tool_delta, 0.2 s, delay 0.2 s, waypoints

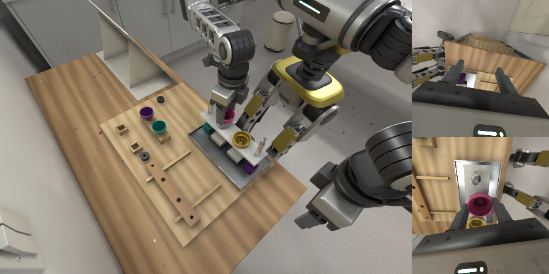R 71 440 383, 0 100 1, 57 -1 82, 53. L 221 387 100, -1 100 0, -77 0 -64, 72. Base. Camera 1398, 2 83 56, 100 -3 0

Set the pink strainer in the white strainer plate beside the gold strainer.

R500493504501499499498 L500500500501500500500 B500500500
